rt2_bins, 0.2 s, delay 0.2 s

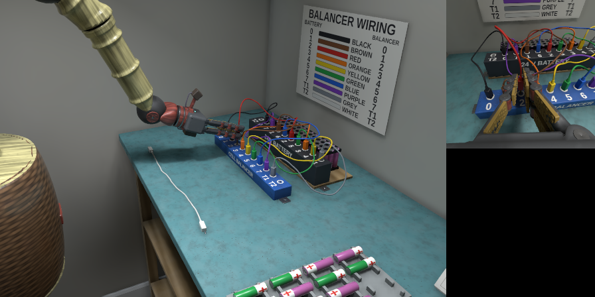R 742 89 84, 92 -10 -37, -10 -99 2, 11. Base. Camera 239 -877 576, 38 80 -45, 90 -43 0

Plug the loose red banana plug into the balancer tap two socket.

0 126 128 128 128 128 128 254 128 128 128
